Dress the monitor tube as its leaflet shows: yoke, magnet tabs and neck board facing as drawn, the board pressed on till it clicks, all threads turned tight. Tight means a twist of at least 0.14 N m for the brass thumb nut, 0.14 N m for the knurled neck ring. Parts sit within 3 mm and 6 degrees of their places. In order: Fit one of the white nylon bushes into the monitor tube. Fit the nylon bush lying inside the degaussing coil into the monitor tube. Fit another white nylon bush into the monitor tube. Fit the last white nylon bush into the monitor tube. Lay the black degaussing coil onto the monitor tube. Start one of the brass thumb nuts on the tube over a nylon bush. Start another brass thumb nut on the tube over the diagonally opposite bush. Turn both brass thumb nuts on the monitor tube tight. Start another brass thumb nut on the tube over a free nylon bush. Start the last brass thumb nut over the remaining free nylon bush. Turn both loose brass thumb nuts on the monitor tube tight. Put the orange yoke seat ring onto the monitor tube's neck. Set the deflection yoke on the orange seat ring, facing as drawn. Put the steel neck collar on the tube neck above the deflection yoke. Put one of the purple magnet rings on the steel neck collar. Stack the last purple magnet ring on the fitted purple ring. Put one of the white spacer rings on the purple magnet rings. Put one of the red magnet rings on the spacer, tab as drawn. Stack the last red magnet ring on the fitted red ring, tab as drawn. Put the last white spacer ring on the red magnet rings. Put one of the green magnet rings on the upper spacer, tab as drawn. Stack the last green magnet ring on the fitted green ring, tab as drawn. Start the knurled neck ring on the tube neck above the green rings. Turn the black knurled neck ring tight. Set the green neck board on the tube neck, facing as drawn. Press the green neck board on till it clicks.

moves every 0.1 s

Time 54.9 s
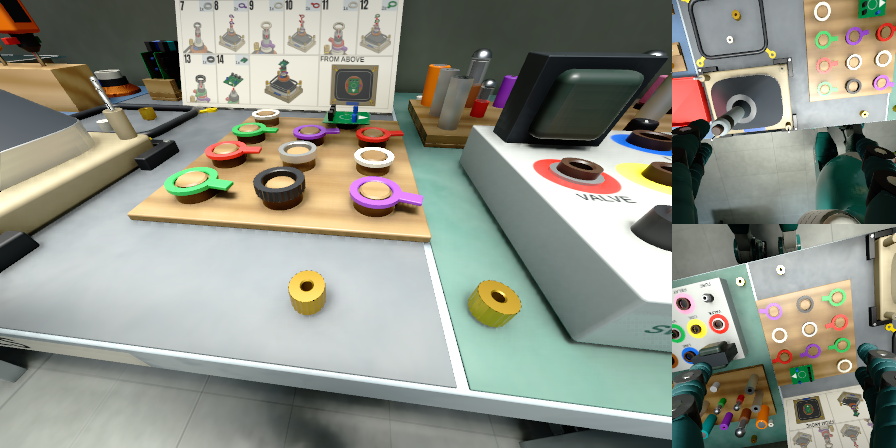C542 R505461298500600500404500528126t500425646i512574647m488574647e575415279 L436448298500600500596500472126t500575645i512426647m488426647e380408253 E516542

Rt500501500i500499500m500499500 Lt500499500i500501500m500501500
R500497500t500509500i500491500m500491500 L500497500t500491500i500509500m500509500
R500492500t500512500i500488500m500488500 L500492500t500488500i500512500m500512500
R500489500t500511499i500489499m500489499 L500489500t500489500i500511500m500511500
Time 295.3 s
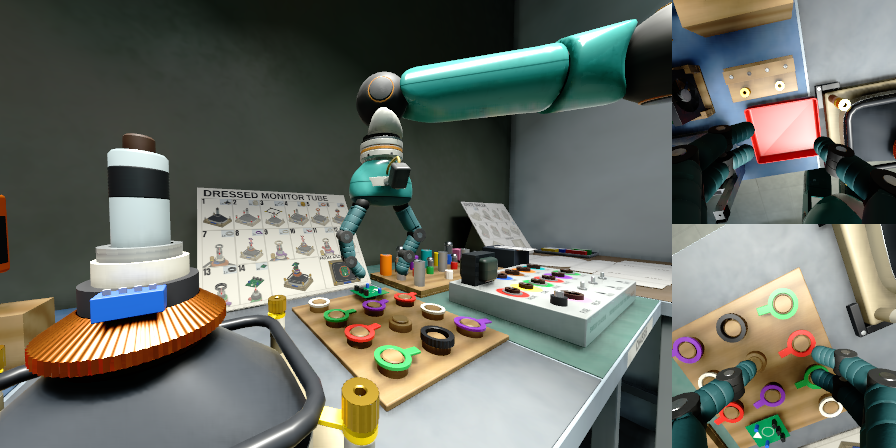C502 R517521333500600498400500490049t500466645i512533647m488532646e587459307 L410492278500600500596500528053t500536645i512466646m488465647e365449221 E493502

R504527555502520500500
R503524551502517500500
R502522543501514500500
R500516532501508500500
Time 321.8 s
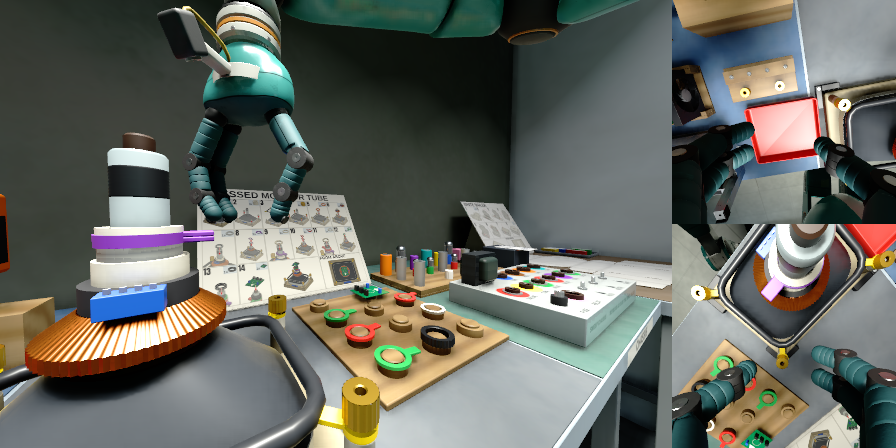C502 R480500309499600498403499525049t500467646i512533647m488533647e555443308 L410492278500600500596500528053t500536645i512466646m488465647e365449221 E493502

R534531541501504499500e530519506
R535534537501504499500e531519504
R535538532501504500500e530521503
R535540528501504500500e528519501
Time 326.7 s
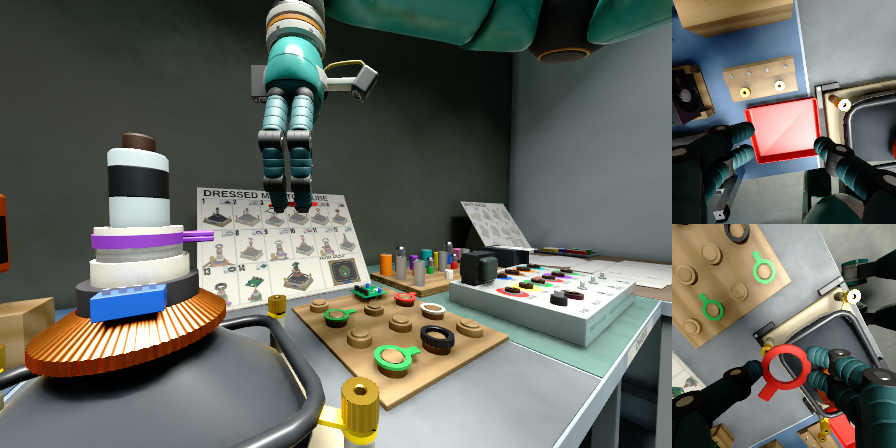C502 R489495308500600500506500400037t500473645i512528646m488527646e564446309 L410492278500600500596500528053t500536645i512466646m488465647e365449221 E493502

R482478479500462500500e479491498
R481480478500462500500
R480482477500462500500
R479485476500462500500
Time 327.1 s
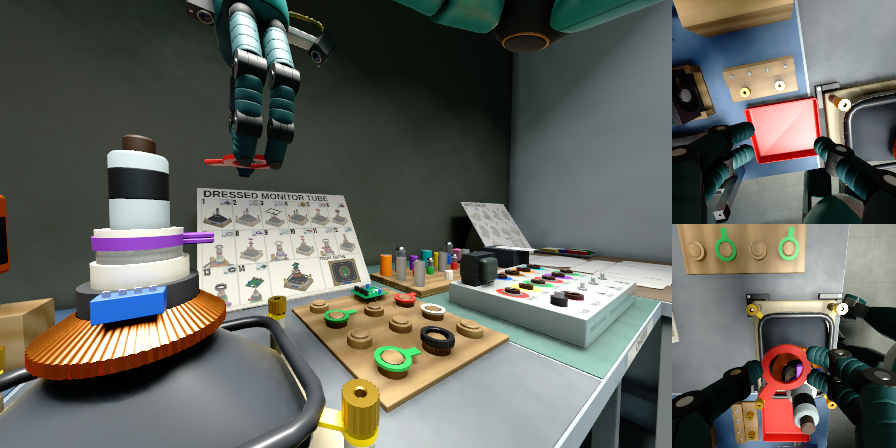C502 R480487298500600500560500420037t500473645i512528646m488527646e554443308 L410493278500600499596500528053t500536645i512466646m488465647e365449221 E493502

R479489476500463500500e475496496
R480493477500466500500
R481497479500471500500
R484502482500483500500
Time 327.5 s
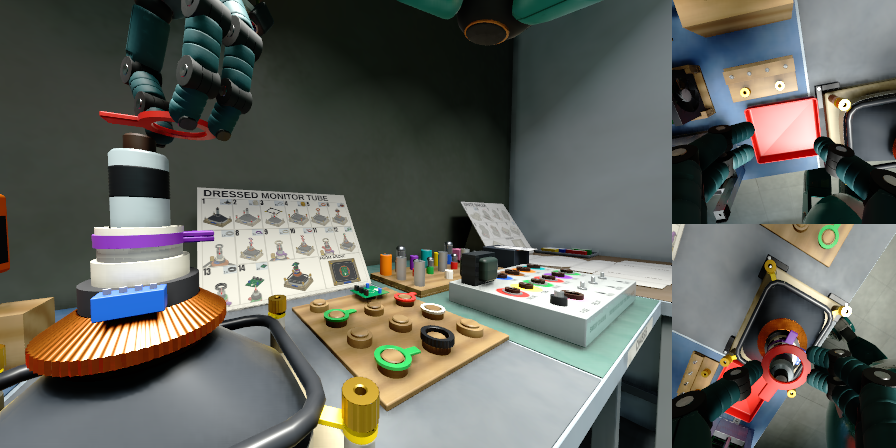C502 R472484288500600500590500455037t500473645i512528646m488527646e543443307 L410492278500600500596500528053t500536645i512466646m488465647e365449221 E493502

R488505485500494500500
R493504492
hold
R500500500
hold
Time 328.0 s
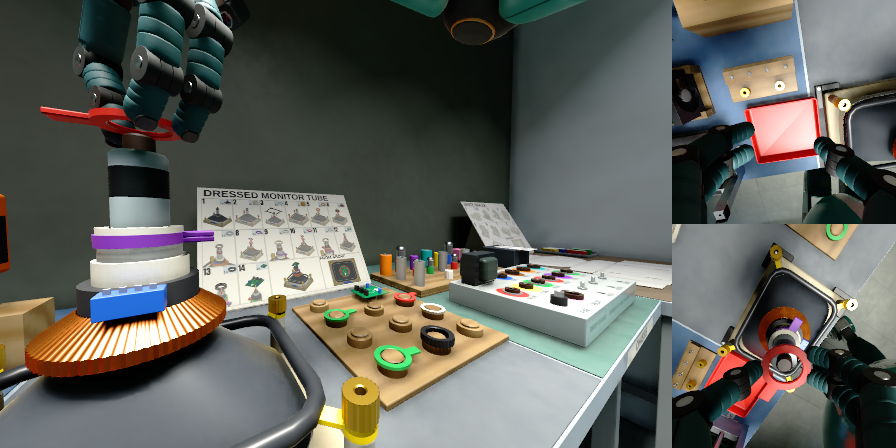C502 R469485285500600500591500457037t500473645i512528646m488527646e539443306 L410492278500600500596500528053t500536645i512466646m488465647e365449221 E493502

R500501500
R499505500500498500500
R499509500500496500500
R499512500
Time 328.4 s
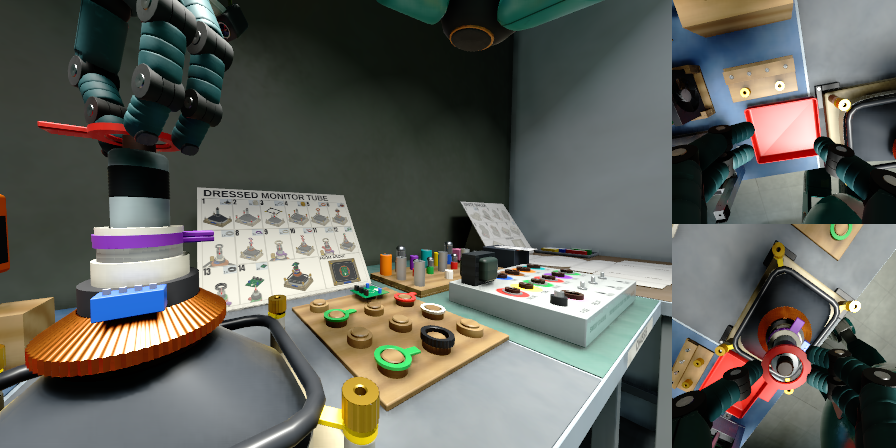C502 R469488285500600500592500461037t500473645i512528646m488527646e538444306 L410492278500600500596500528053t500536645i512466646m488465647e365449221 E493502

R499515500
R500521500
R500526501e502511504
R500523500
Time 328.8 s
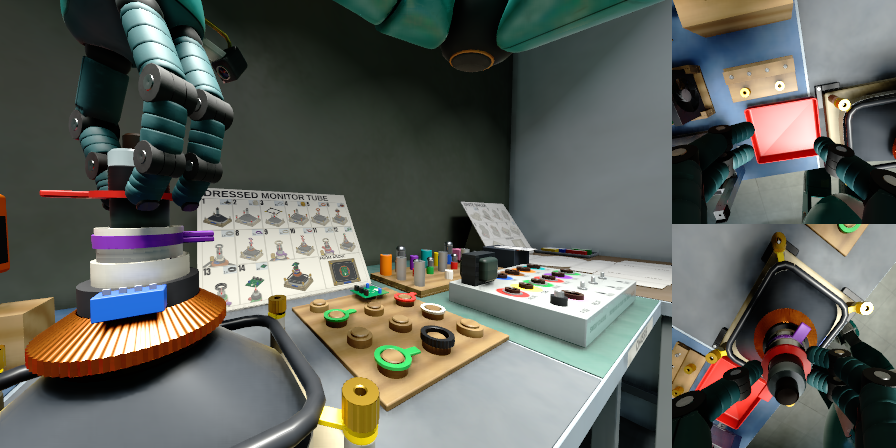C502 R469497285500600500592500461037t500473645i512528646m488527646e539449308 L410492278500600500596500528053t500536645i512466646m488465647e365449221 E493502

R500515500t500506499i500494499m500495499
R500508500t500502500i500498500m500498500
Rt500499500i500501500m500501500
Rt500498500i500502500m500502500
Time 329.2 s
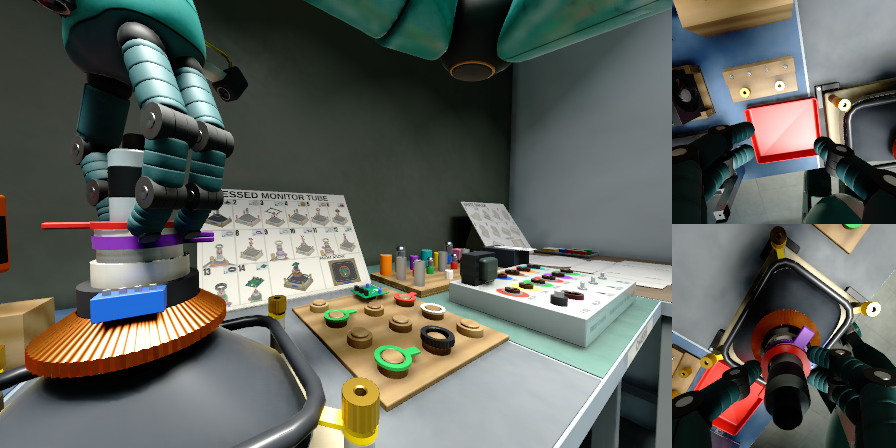C502 R469500285500600500592500461040t500471646i512529647m488528647e539451309 L410492278500600500596500528053t500536645i512466646m488465647e365449221 E493502

Rt500497500i500504500m500504500
Rt500497500i500504500m500504500
Rt500497500
Rt500497500
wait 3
R500491500
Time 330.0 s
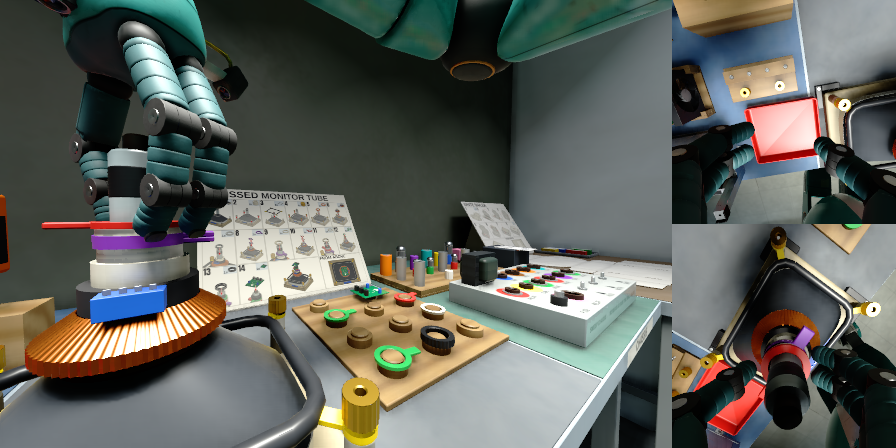C502 R469500285500600500592500461049t500466646i512533647m488532647e539451309 L410492278500600500596500528053t500536645i512466646m488465647e365449221 E493502

R503482503500502500500
R515483514500514500500
R529488527500527500500
R540493537500536500500e547493504
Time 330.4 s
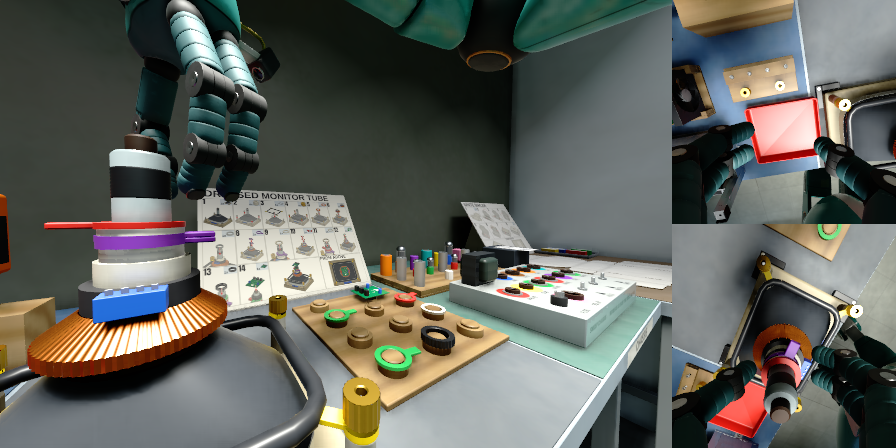C502 R475494291500600500582500443049t500466646i512533647m488532647e546448309 L410492278500600500596500528053t500536645i512466646m488465647e365449221 E493502

R545496542500541500500e553495502
R545499544500543500500e552498499
R545502544500543500500
R544506544500544500500
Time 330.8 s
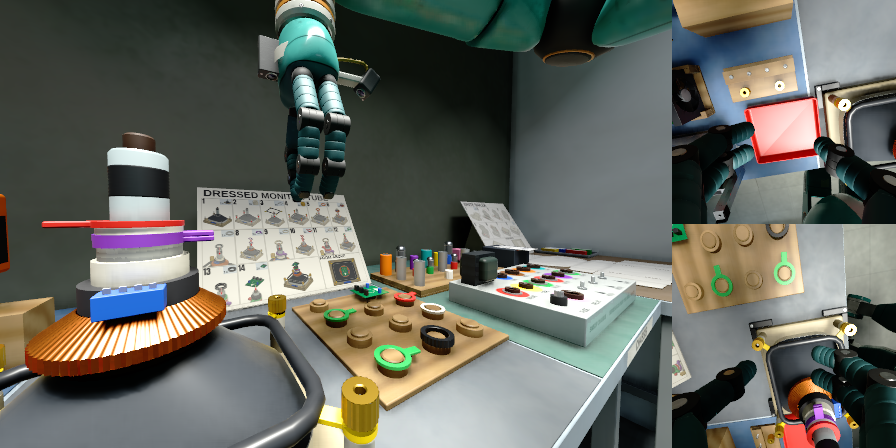C502 R495493310500600500532500405049t500466646i512533647m488532647e569447309 L410492278500600500596500528053t500536645i512466646m488465647e365449221 E493502

R544509544500544500500
R543514545500543500500e534506493
R542517544500543500500e528505493
R540520543500543500500e524508494
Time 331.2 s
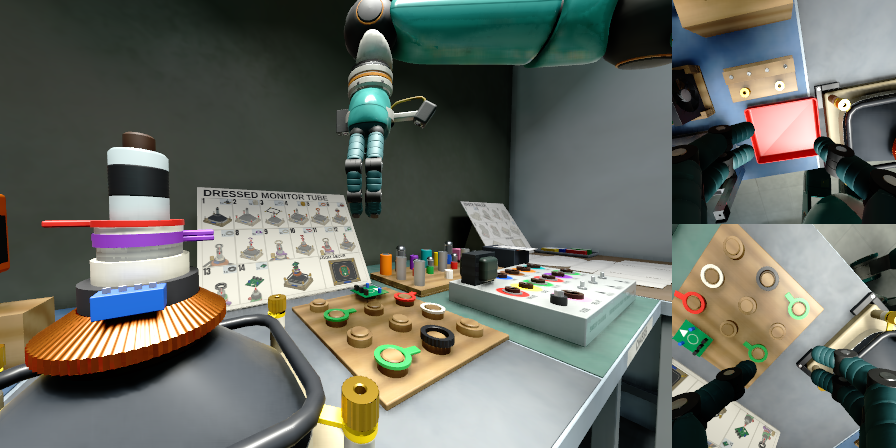C502 R514499329500600500466499406049t500466646i512533647m488532647e584450306 L410492278500600500596500528053t500536645i512466646m488465647e365449221 E493502

R538524543500543499500e518510496
R535529543500543499500
R533533542501543500500
R529537541501543500500
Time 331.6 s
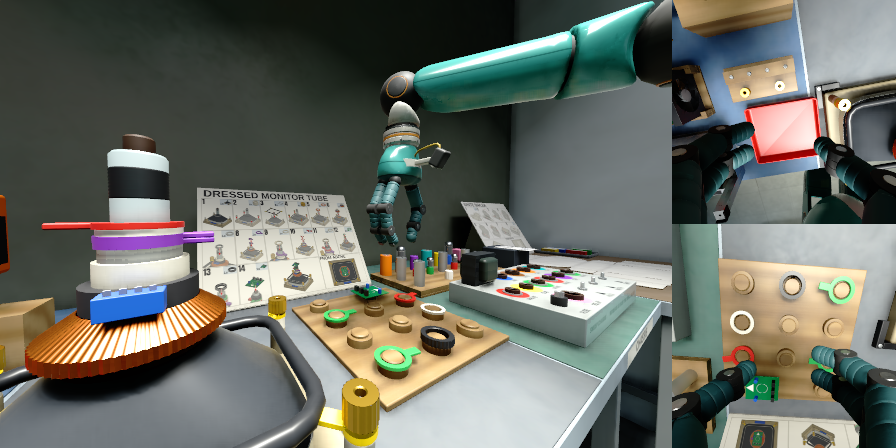C502 R530511348500600499416500446049t500466646i512533647m488532647e591456305 L410493278500600500596500528053t500536645i512466646m488465647e365449221 E493502

R525540540500542500500
R517540536500537500500e491519507
R509537531501530500500e486515508
R500527523501517500500
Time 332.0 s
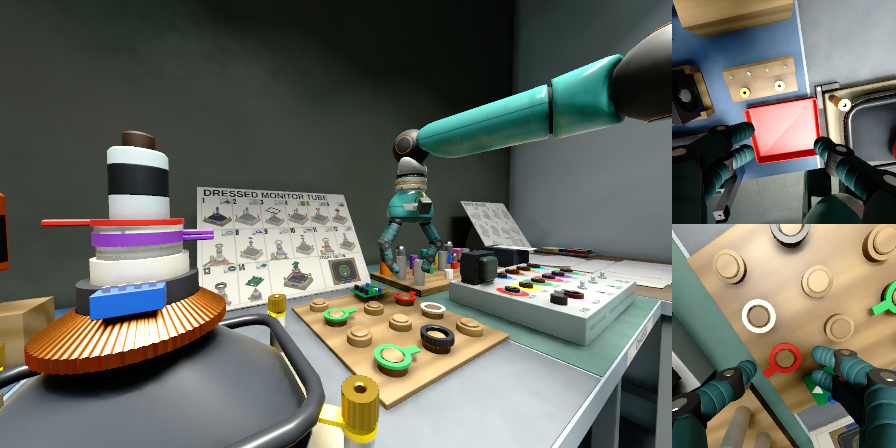C502 R538528364500600499400500499049t500466646i512533647m488532647e587464308 L410492278500600500596500528053t500536645i512466646m488465647e365449221 E493502

R495517515
R496509507
R498502503
hold
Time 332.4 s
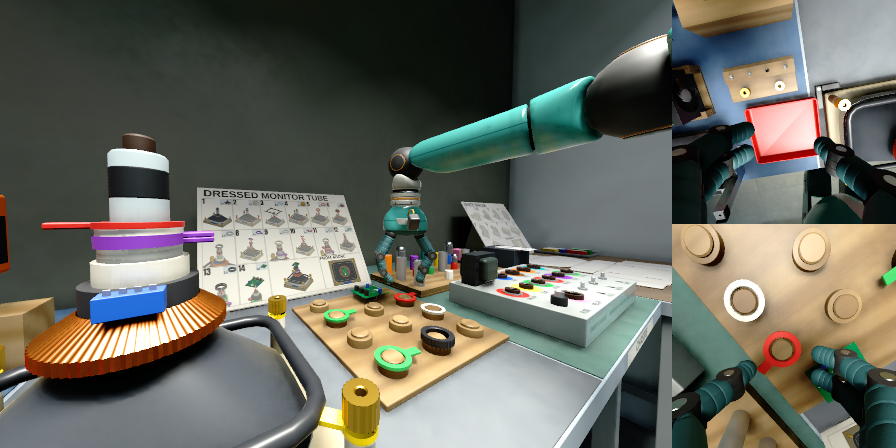C502 R537533368500600500400500504049t500466646i512533647m488532647e583467310 L410492278500600500596500528053t500536645i512466646m488465647e365449221 E493502

R500500499500500500500
R500501499
R501506499
R502512499
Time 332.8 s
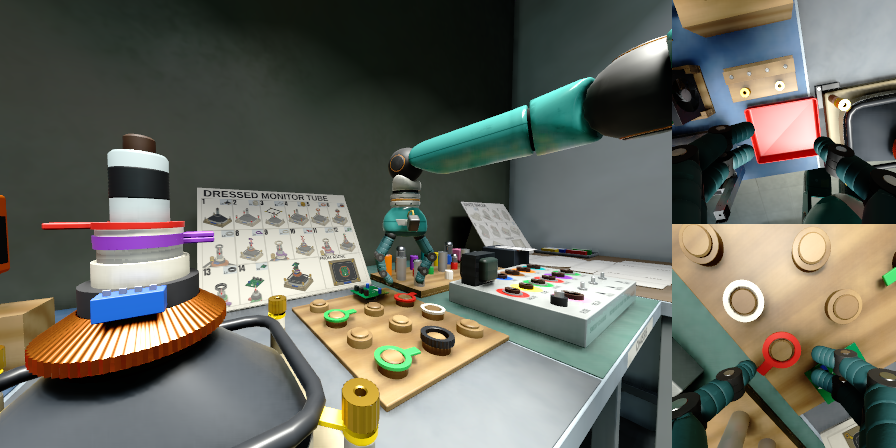C502 R537534368500600500400500504049t500466646i512533647m488532647e583468310 L410492278500600500596500528053t500536645i512466646m488465647e365449221 E493502

R502517499
R501519499
R500516499
R500511500
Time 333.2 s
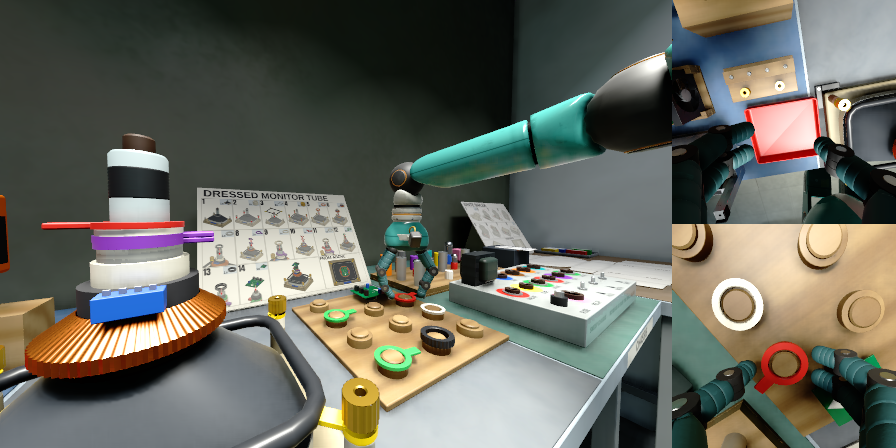C502 R538542367500600500400500504049t500466646i512533647m488532647e583471310 L410492278500600500596500528053t500536645i512466646m488465647e365449221 E493502

R500505501
hold
hold
Rt500504500i500496500m500496500
Rt500505500i500495500m500495500
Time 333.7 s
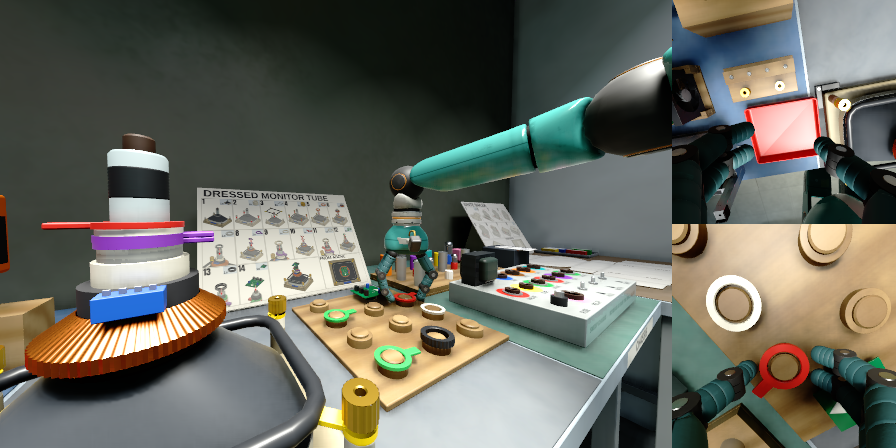C502 R538543368500600500400500504046t500468646i512531647m488531647e583472310 L410492278500600500596500528053t500536645i512466646m488465647e365449221 E493502

Rt500505500i500495500m500495500
Rt500505500i500495500m500495500
Rt500503500i500498500m500498500
Rt500505498i500496499m500496499
Rt500509497i500494498m500494498
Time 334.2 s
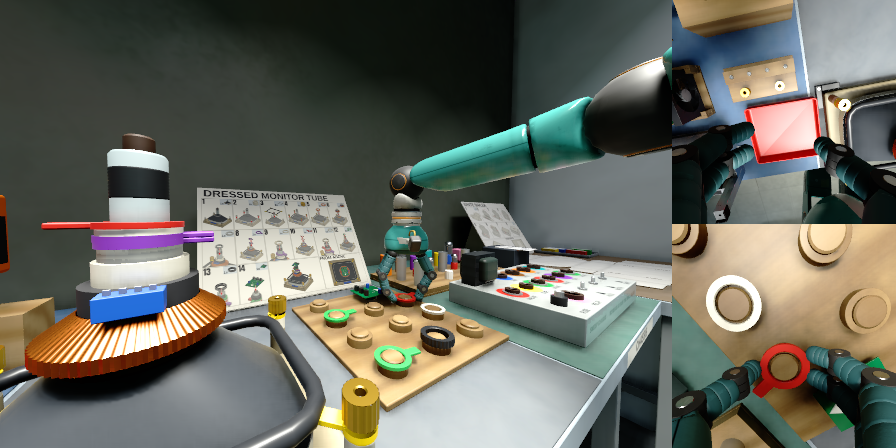C502 R538543368500600500400500504039t500472646i512527647m488527647e583472310 L410492278500600500596500528053t500536645i512466646m488465647e365449221 E493502

hold
Rt500509498i500493498m500493498
hold
Rm500493499
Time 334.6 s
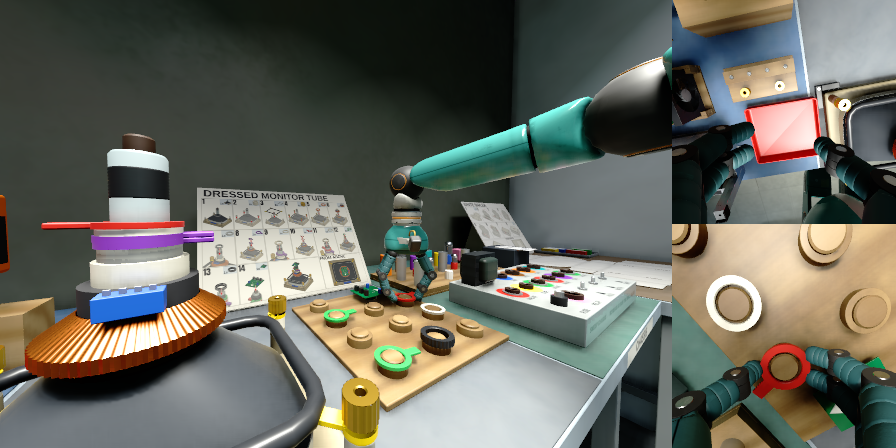C502 R538543368500600500400500504037t500473645i512527646m488527646e583472310 L410492278500600500596500528053t500536645i512466646m488465647e365449221 E493502

Ri500494499
hold
R500499500
R500492499
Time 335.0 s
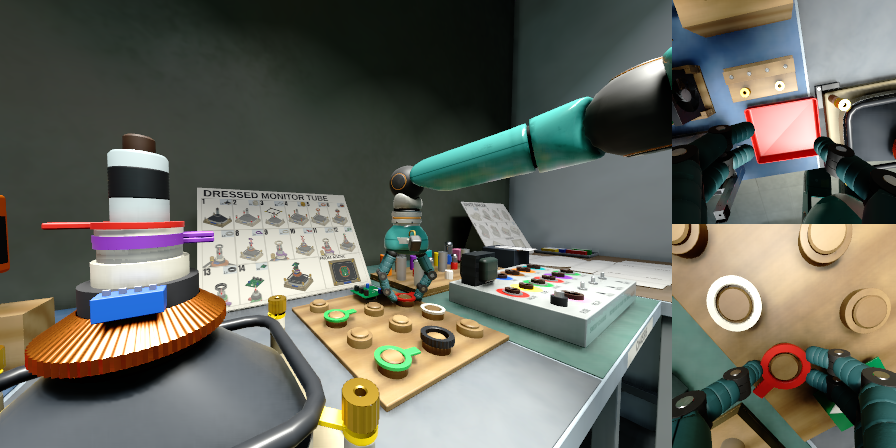C502 R538542367500600500400500504037t500473645i512527646m488527647e583472310 L410492278500600500596500528053t500536645i512466646m488465647e365449221 E493502

R498483498500498500500
R491477489500488500500
R483475479500476500500e504484498
R478474473500468500500e504482497
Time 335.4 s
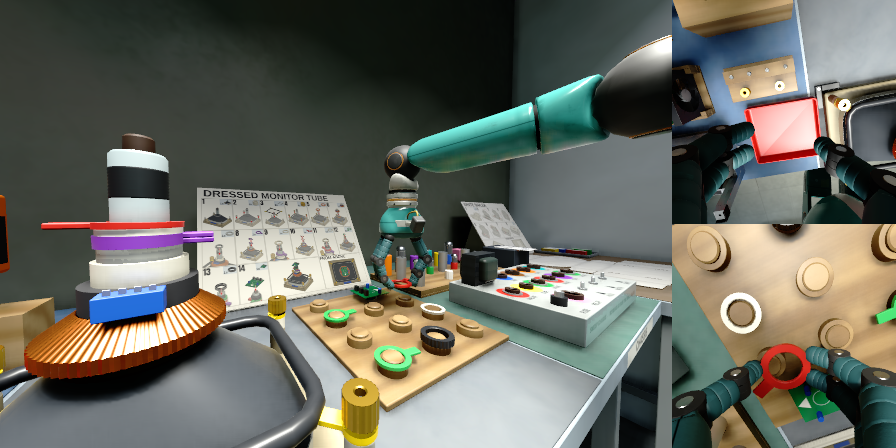C502 R533533361500600500402500479037t500473645i512527646m488527647e585467309 L410492278500600500596500528053t500536645i512466646m488465647e365449221 E493502

R475472470500465500500
R474471468500463500500
R473471467500463500500
R473472467500463500500
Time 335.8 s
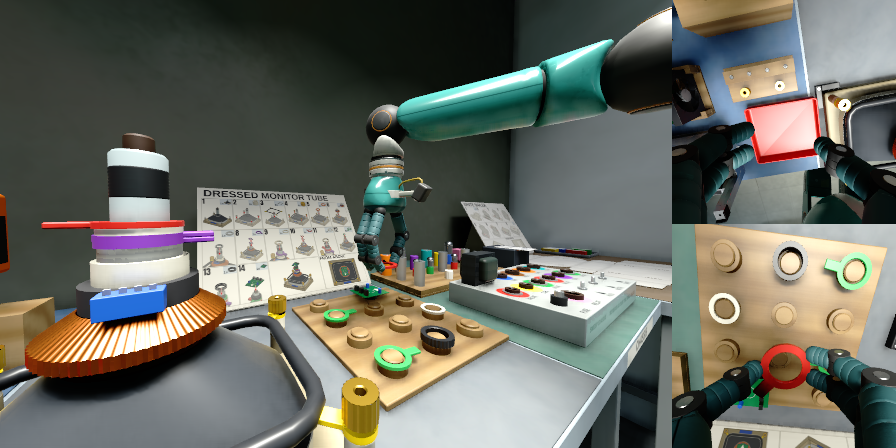C502 R521520347500600500428500431037t500473645i512527646m488527647e585461308 L410492278500600500596500528053t500536645i512466646m488465647e365449221 E493502

R473473467500463500500e491485501
R472473467499463500500
R472473467499463500500
R473474467500463500500
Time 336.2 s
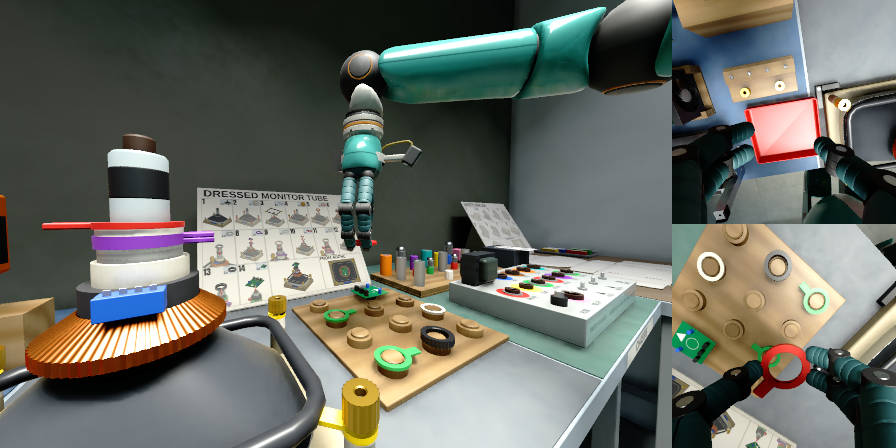C502 R509508333500600500476500403037t500473645i512527646m488527647e580455309 L410492278500600500596500528053t500536645i512466646m488465647e365449221 E493502

R473474466500463500500
R472475466500463500500e479485501
R471476466500463500500
R471476465500463500500
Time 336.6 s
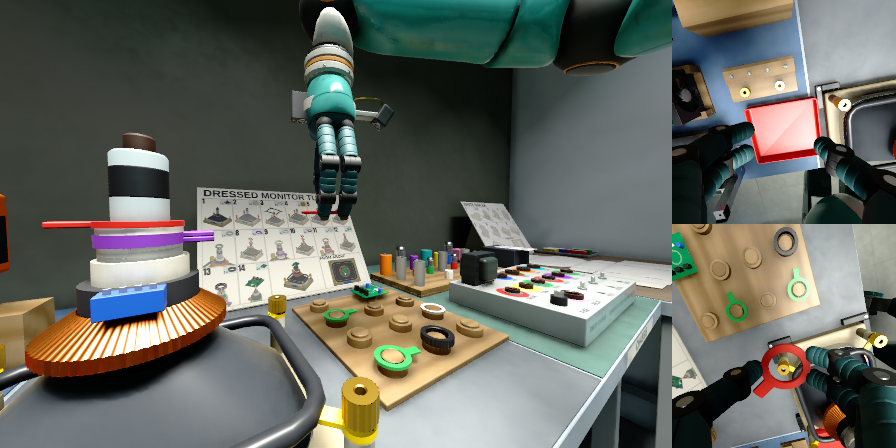C502 R496497318500600500532501405037t500473645i512527646m488527647e571449309 L410492278500600499596500528053t500536645i512466646m488465647e365449221 E493502

R472477465499464499500
R471479465499464499500
R470480464500463500500e468490498
R470482464500463501500e467489496
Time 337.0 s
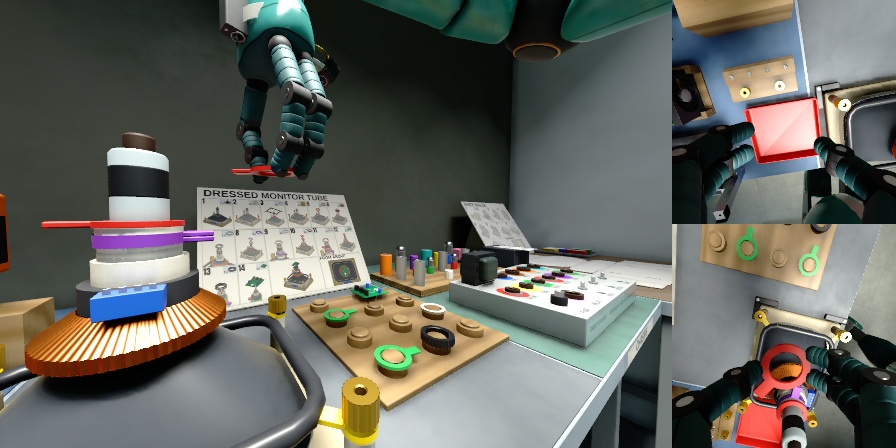C502 R484488302500600500577500437037t500473645i512527646m488527647e558445309 L410492278500600500596500528053t500536645i512466646m488465647e365449221 E493502

R470485464499464500500e465492495
R472490466500469500500e466496495
R475495469500476500500e469497494
R481501476500486500500e477498495
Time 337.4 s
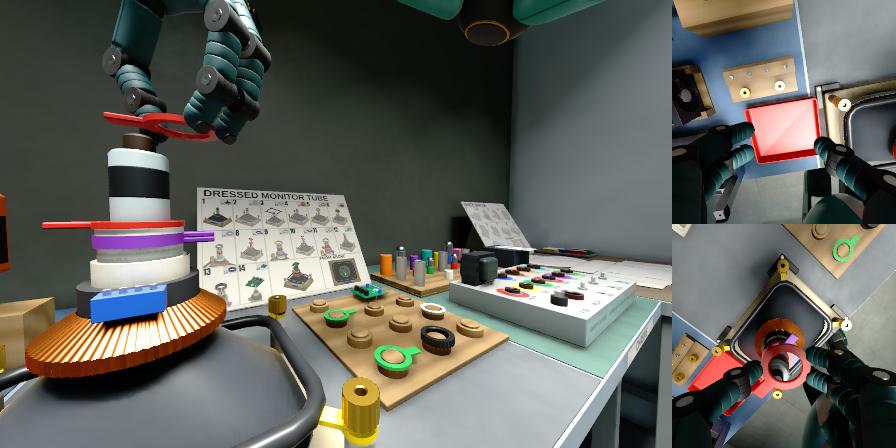C502 R472484288501600500597500474037t500473645i512527646m488527647e543443307 L410492278500600500596500528053t500536645i512466646m488465647e365449221 E493502

R486505484
R493504492
hold
hold
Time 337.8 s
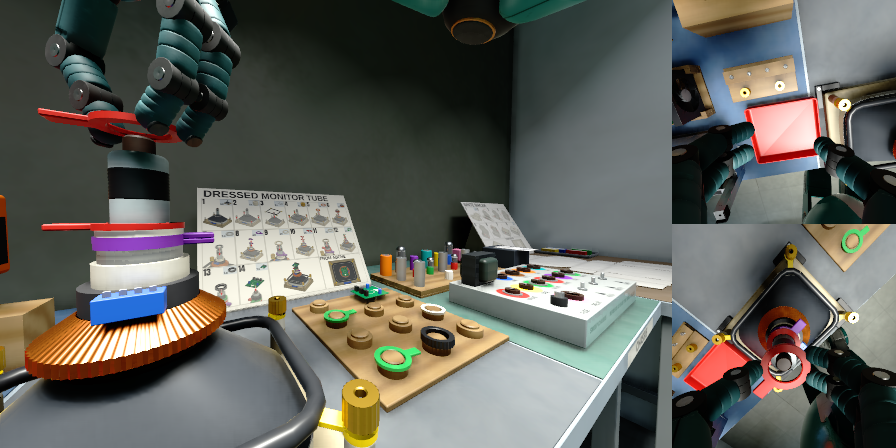C502 R469486285500600500597500476037t500473645i512527646m488527647e539443306 L410493278500600499596500528053t500536645i512466646m488465647e365449221 E493502

hold
R499504501498500500500
R498509501497500500500
R499512501
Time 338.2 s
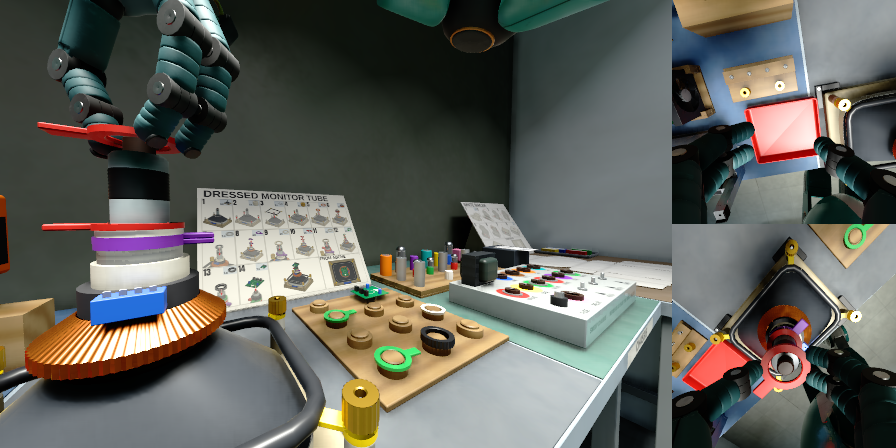C502 R469488285500600498597499476037t500473645i512527646m488527647e539445306 L410493278500600500596500528053t500536645i512466646m488465647e365449221 E493502

R500514500
R500520500
R500524500
R500521500
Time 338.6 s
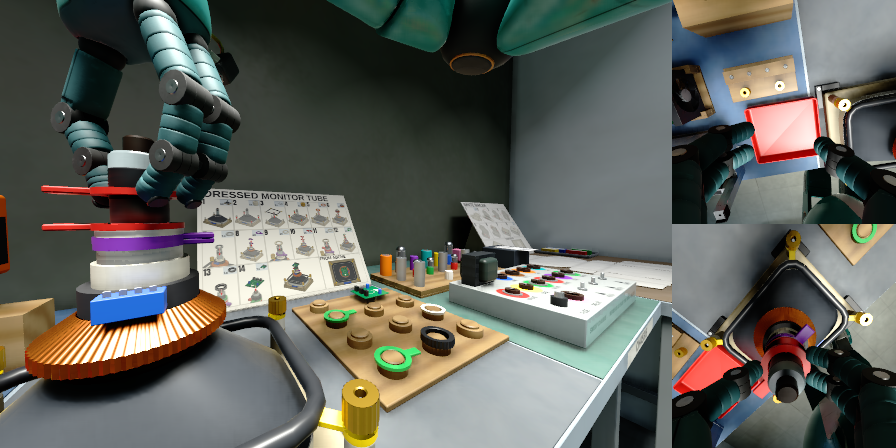C502 R469497285500600498597499476037t500473645i512527646m488527647e539450308 L410493278500600500596500528053t500536645i512466646m488465647e365449221 E493502

R500514500t500506499i500495499m500494499e500504501
R500507500t500502500i500498500m500498500
Rt500499500i500501500m500501500
R500500500t500498500i500502500m500502500
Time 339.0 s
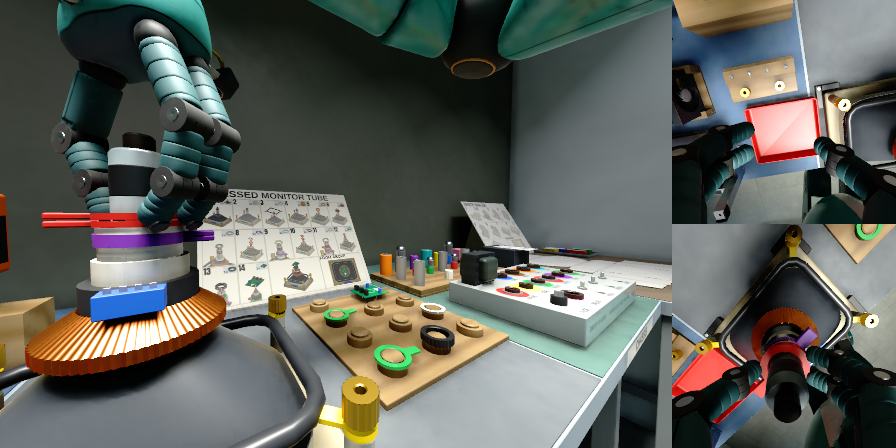C502 R469499285500600498597499476040t500471646i512528647m488528647e539451309 L410492278500600500596500528053t500536645i512466646m488465647e365449221 E493502

Rt500497500i500504500m500504500
Rt500496500i500505500m500504500
Ri500503500m500504500
Ri500502500
hold
Rt500499500
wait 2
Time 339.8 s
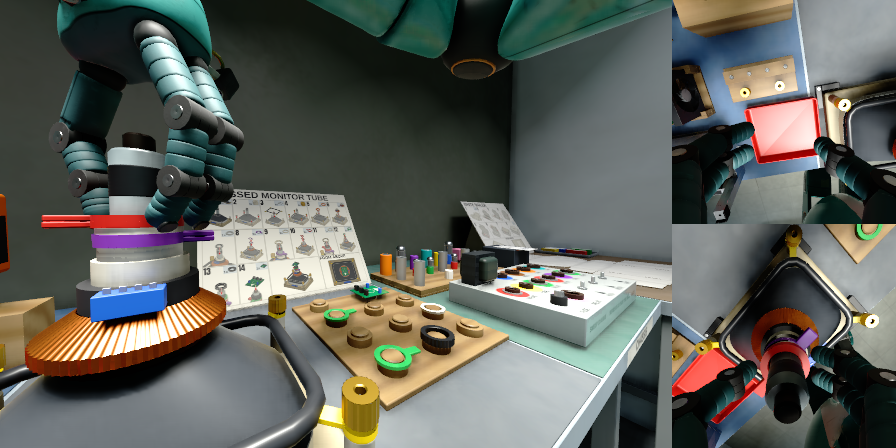C502 R469499285500600498597499476049t500467645i512532647m488533647e539451309 L410492278500600500596500528053t500536645i512466646m488465647e365449221 E493502

R500491500
R502484503500501499500t500501500i500499500m500499500
R510482515500507500500
R520486528500513500500
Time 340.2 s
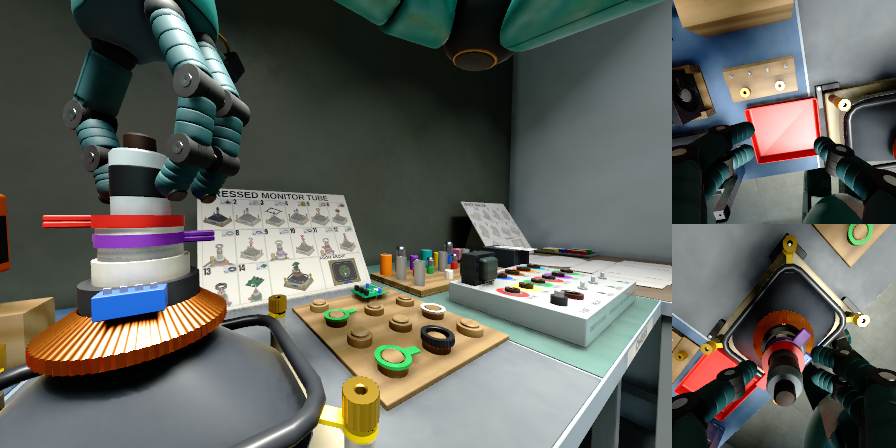C502 R471494288501600498596499472048t500467645i512532647m488532647e541448308 L410492278500600500596500528053t500536645i512466646m488465647e365449221 E493502

R529492539500518500500
R535499545500521500500e540502505
R538506547500522500500e545503503
R539511545501522500500
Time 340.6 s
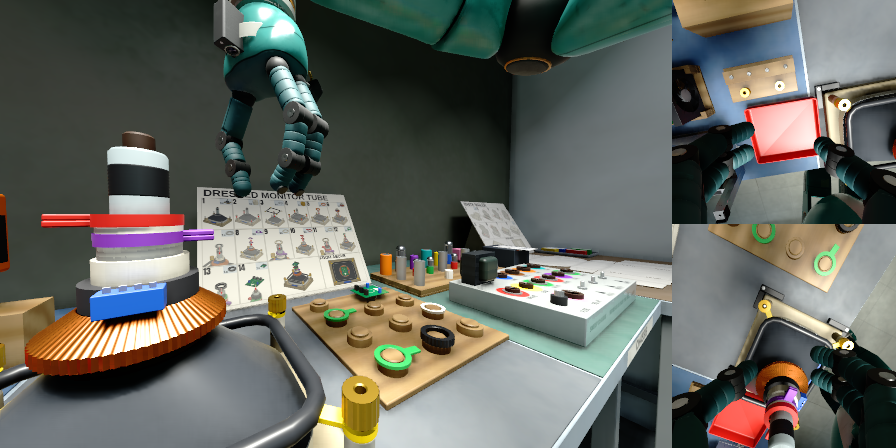C502 R485493306500600497583499444047t500467646i512532647m488532647e558449310 L410492278500600500596500528053t500536645i512466646m488465647e365449221 E493502

R539515543501523500500
R539518542501523500500
R539521541500522499500
R540523539500522499500
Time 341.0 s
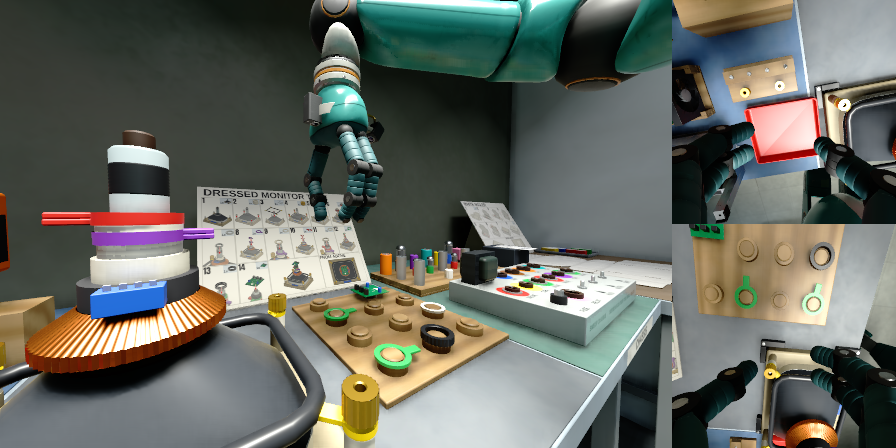C502 R502500325499600498560499420047t500467646i512532647m488532647e574454310 L410492278500600500596500528053t500536645i512466646m488465647e365449221 E493502

R540525537501522499500e531509494
R540527536501522500500
R540528535501522500500
R540530533500523499500
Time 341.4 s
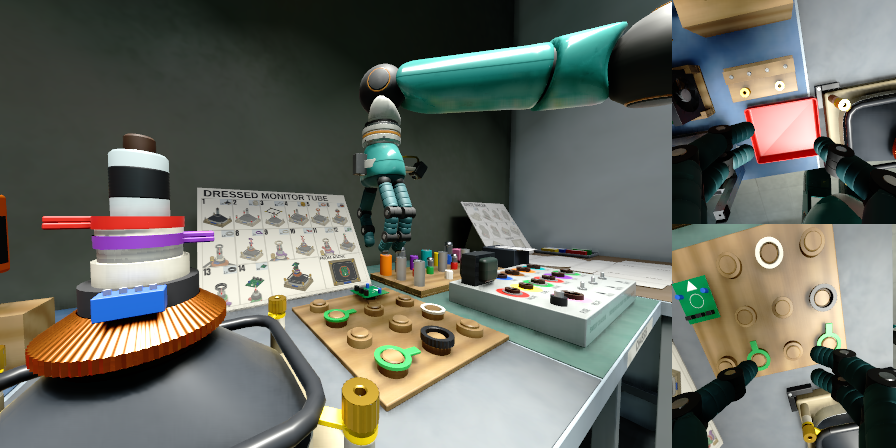C502 R520513341499600499530499404047t500467646i512531647m488532647e587460307 L410492278500600500596500528053t500536645i512466646m488465647e365449221 E493502

R540531531501523499500
R540533528501521500500
R538531522501518500500e516511494
R533527515500515500500e515508493
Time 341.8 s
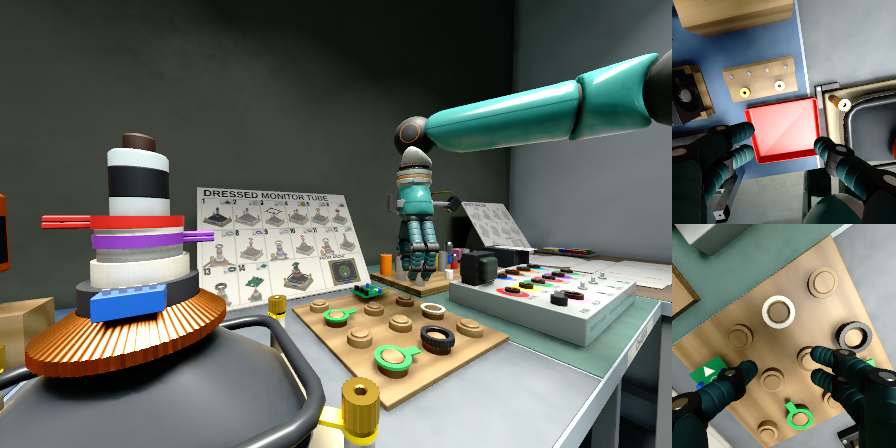C502 R538527353500600500498500400047t500467646i512531647m488532647e595466305 L410492278500600500596500528053t500536645i512466646m488465647e365449221 E493502

R524520506500508500500
R516514500
R508507498
hold
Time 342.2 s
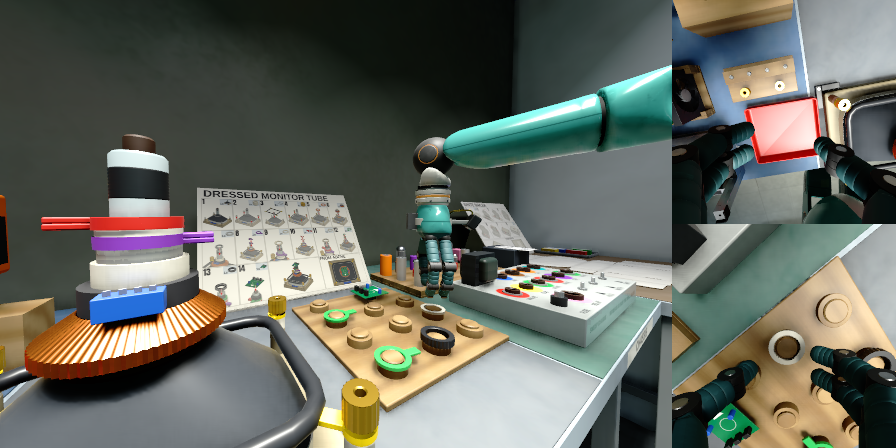C502 R546533354500600499491499400047t500467646i512531647m488532647e599469302 L410493278500600500596500528053t500536645i512466646m488465647e365449221 E493502

hold
hold
R501505499
R502512499
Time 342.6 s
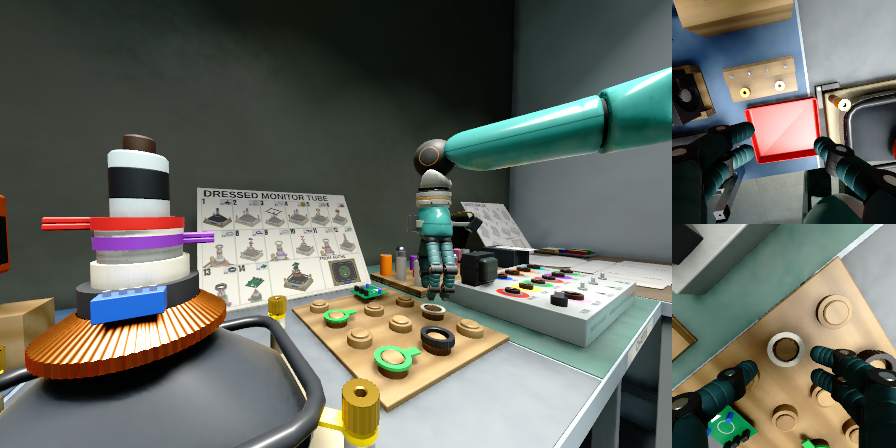C502 R546535353500600500491500400047t500467646i512531647m488532647e599469302 L410493278500600500596500528053t500536645i512466646m488465647e365449221 E493502

R502518499
R500520499
R500516499
R500510500
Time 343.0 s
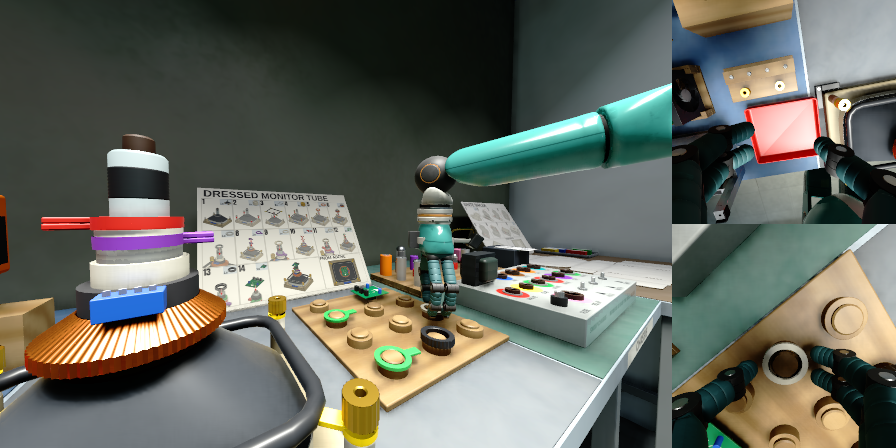C502 R546542353500600500491500400047t500467646i512531647m488532647e600473302 L410493278500600500596500528053t500536645i512466646m488465647e365449221 E493502

R500505500
hold
hold
Rt500504500i500496500m500495500
Rt500505500i500495500
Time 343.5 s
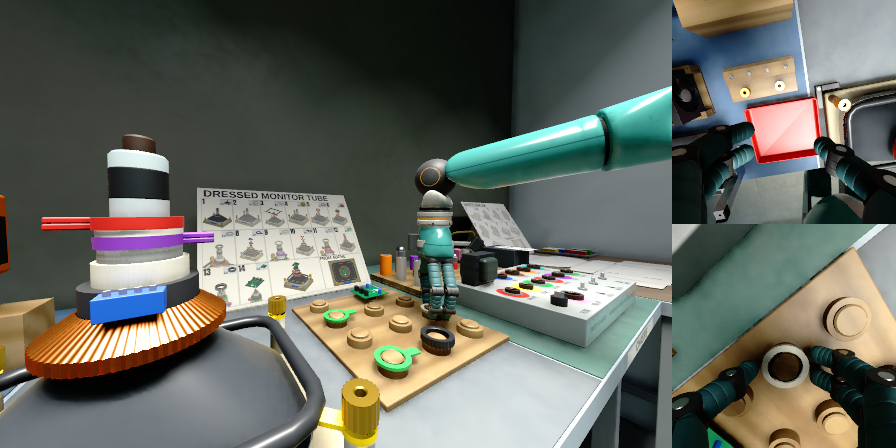C502 R546543353500600500491500400043t500469646i512530647m488530647e600473302 L410493278500600500596500528053t500536645i512466646m488465647e365449221 E493502

Rt500505500i500495500m500495500
Rt500505500i500495500m500495500
Rt500502500i500499500m500498500
Rt500505499i500497499m500496499
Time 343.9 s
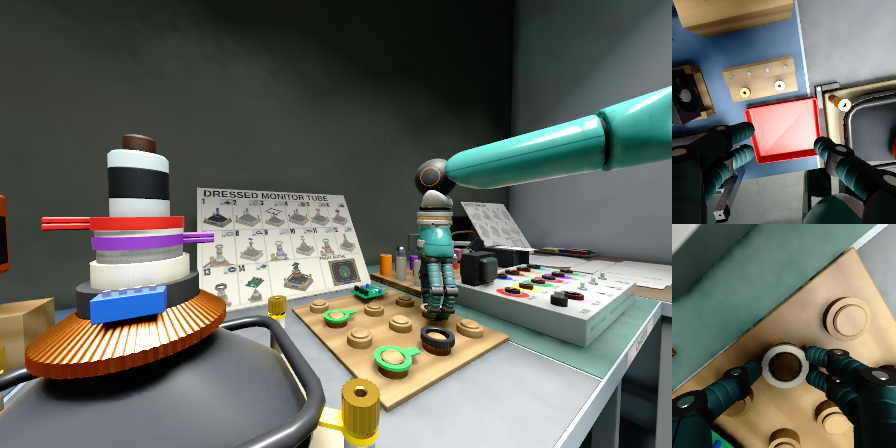C502 R546543353500600500491500400038t500472646i512527647m488527647e600473302 L410493278500600500596500528053t500536645i512466646m488465647e365449221 E493502

Rt500508497i500495498m500494498
Rt500509497i500494498m500493498
Rt500509498i500493499m500492498
Rt500509498
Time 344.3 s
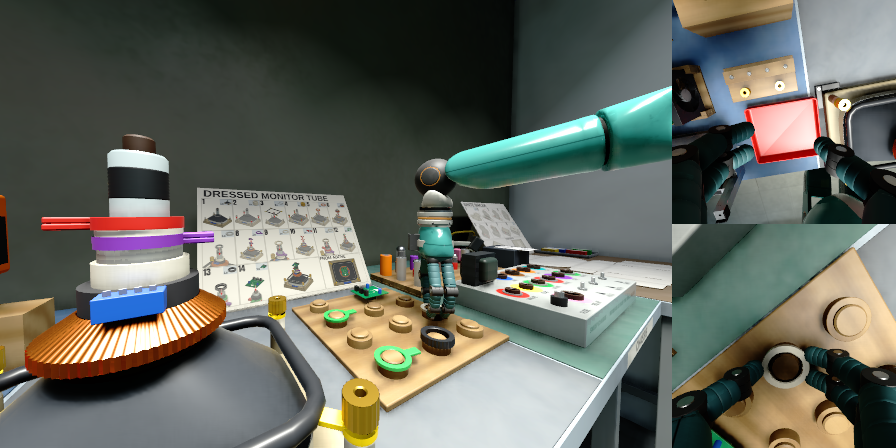C502 R546543353500600500491500400035t500474645i512526646m488526647e600473302 L410493278500600500596500528053t500536645i512466646m488465647e365449221 E493502

hold
hold
R500491500
R499482497
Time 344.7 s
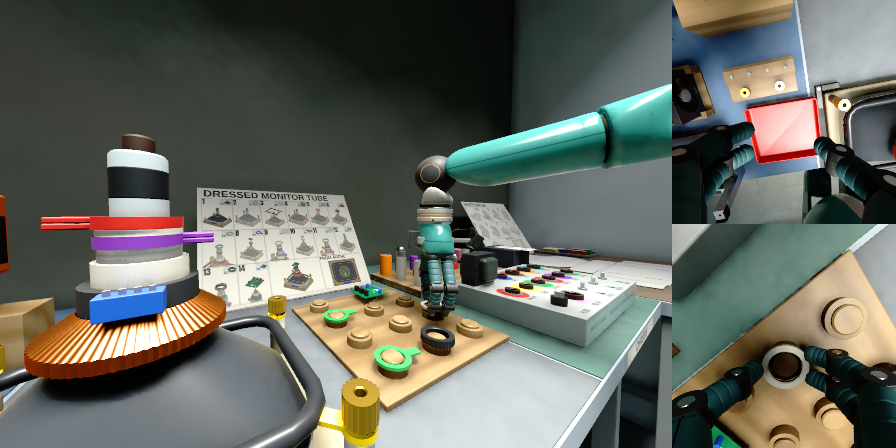C502 R546540353500600500491500400035t500474645i512526647m488526647e600473302 L410493278500600500596500528053t500536645i512466646m488465647e365449221 E493502

R493475485
R485472472500498500500e505483496
R478468464500497499500e504481496
R472466460500497500500e497482500
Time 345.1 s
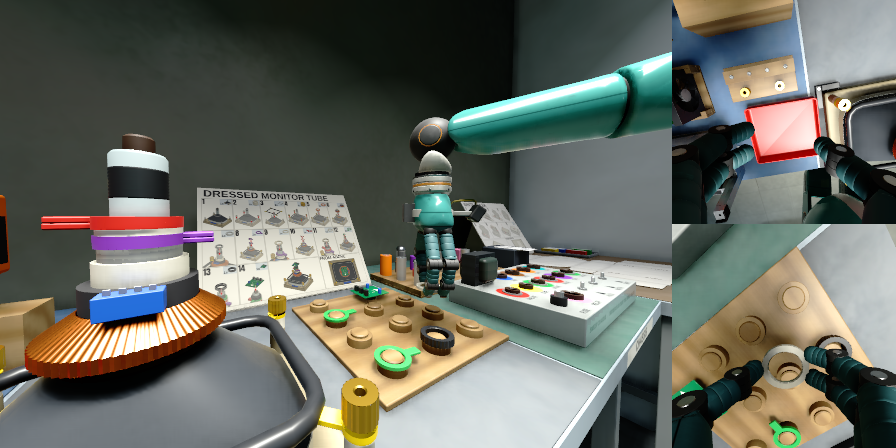C502 R539527340500600500494500400035t500474645i512526647m488526647e602466301 L410492278500600499596500528053t500536645i512466646m488465647e365449221 E493502

R468465461500497500500
R467465462500496500500
R465466462499496500500
R464467463499497500500
